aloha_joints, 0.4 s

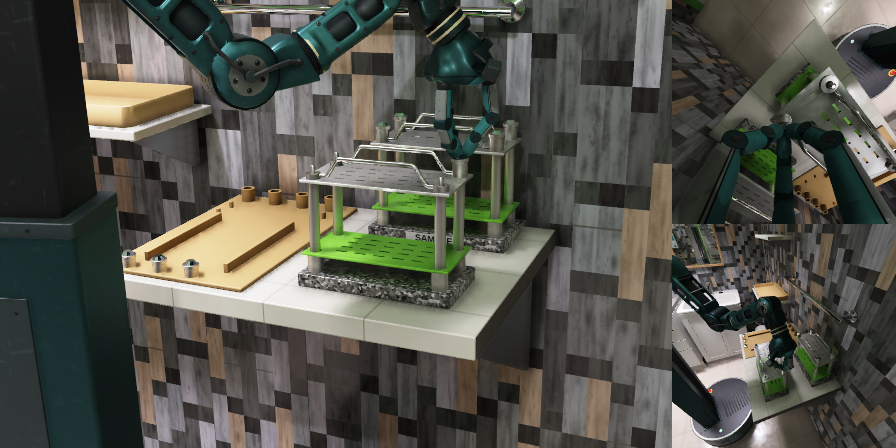R joints 57 34 86 -20 -84 -152, 331 -462 211, 1 -1 -100, -1 100 -1, 5, tips 0 -10 153, 9 5 152, -9 5 153. Torso joints 767. Base. Camera -945 -521 525, 93 18 -32, 18 -98 -3
[1.000, 0.598, 1.493, -0.353, -1.470, -2.658, 0.03, 0.000, -0.010, 0.153, 0.009, 0.005, 0.152, -0.009, 0.005, 0.153, 0.767, 0.000, 0.000, 0.000]

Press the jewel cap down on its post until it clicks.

[1.000, 0.592, 1.450, -0.354, -1.440, -2.646, 0.04, 0.000, -0.014, 0.152, 0.012, 0.007, 0.152, -0.012, 0.007, 0.152, 0.766, 0.000, 0.000, 0.000]
